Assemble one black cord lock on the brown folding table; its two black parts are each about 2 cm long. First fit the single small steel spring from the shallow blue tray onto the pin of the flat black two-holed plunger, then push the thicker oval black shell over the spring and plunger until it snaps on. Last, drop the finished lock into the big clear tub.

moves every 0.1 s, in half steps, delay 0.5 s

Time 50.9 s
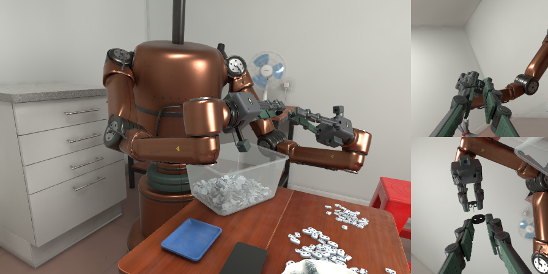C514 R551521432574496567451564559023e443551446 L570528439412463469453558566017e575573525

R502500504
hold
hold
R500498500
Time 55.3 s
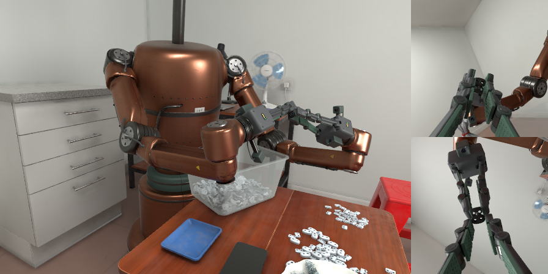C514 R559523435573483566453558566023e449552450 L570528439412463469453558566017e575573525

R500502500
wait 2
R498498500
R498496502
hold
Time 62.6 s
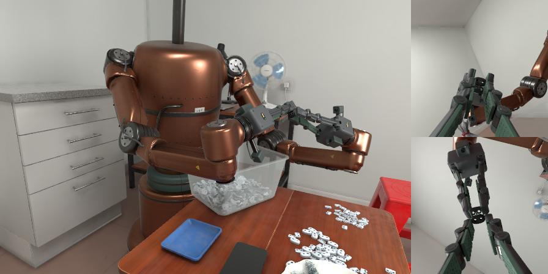C514 R559523435573483566453558566023e449552450 L570528439412463469453558566017e575573525

hold
R498498502
R498496502
R496494504
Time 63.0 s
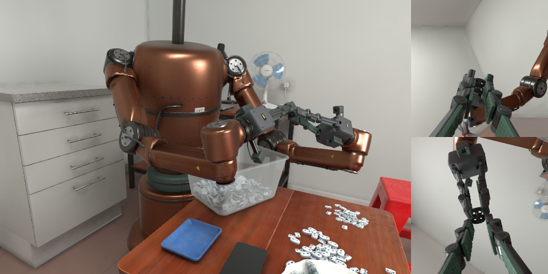C514 R559523434573483567453558566023e449552450 L570528439412464469453558566017e575573525

R496492504
hold
R498496502
hold
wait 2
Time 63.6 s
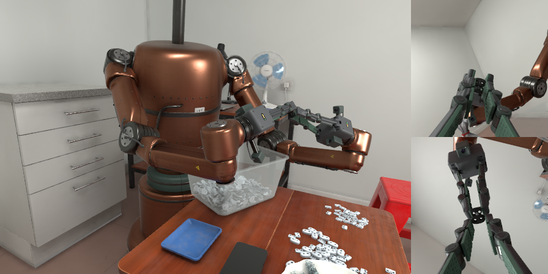C514 R558523435573483566453558566023e449552450 L570527439412463469453558566017e575573525

R500500500
R502502500
R502502500
R502502500
R500502498
R500502498
hold
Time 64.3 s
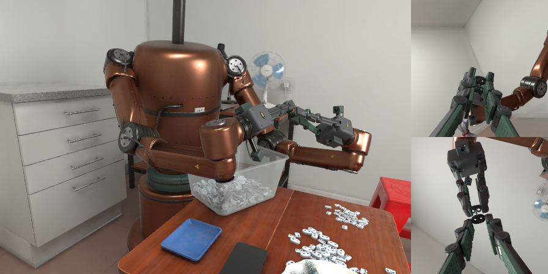C514 R558522435573483566453558566023e448552450 L570528439412463469453558566017e575573525

hold
R502500502
hold
hold
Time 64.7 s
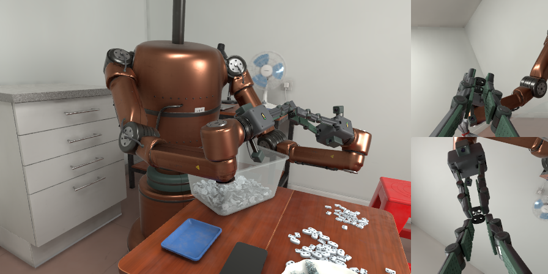C514 R559523435573483566453558566023e449552450 L570528439412463469453558566017e575573525

hold
hold
R498500500
hold
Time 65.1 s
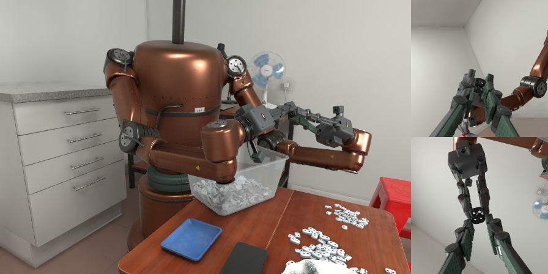C514 R559523435573483566453558566023e449552450 L570528439412463469453558566017e575573525

hold
hold
R498498500
hold
hold
R500500500
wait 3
R500500500
hold
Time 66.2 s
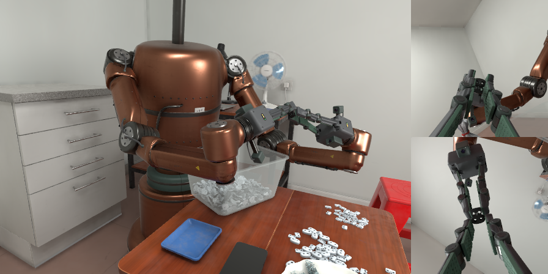C514 R559523435573483566453558566023e449552450 L570528439412463469453558566017e575573525

R500498502
hold
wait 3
R500498502
hold
